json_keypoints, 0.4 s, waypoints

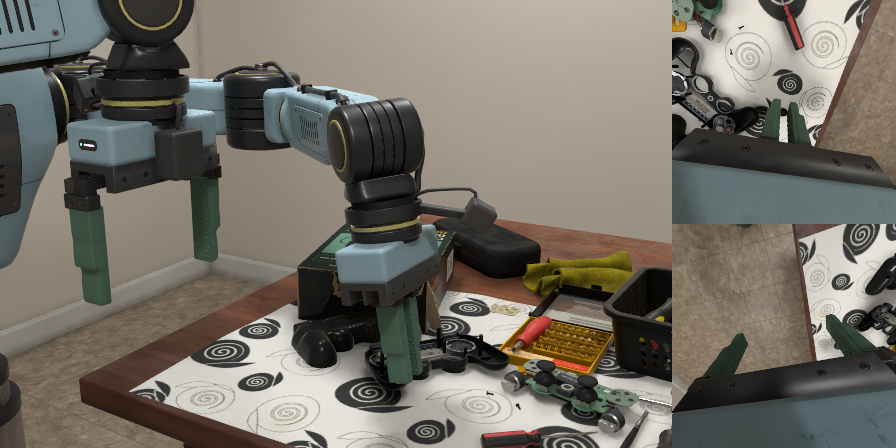R 480 -79 172, 0 0 -100, 0 100 0, 110. L 631 75 57, 19 -3 -98, 2 -100 4, 11. Camera 904 -483 364, -51 82 -27, 85 53 0
{"right": {"points": [479.7, -78.9, 291.6, 479.6, -143.8, 171.5, 479.8, -13.8, 171.6]}, "left": {"points": [608.7, 79.2, 174.7, 631.5, 59.5, 57.5, 630.8, 90.7, 56.3]}}

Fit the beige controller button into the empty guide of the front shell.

{"right": {"points": [479.9, -78.8, 291.4, 479.7, -143.8, 171.4, 479.9, -13.8, 171.5]}, "left": {"points": [605.3, 89.5, 177.6, 625.6, 78.5, 59.0, 610.0, 102.5, 57.6]}}
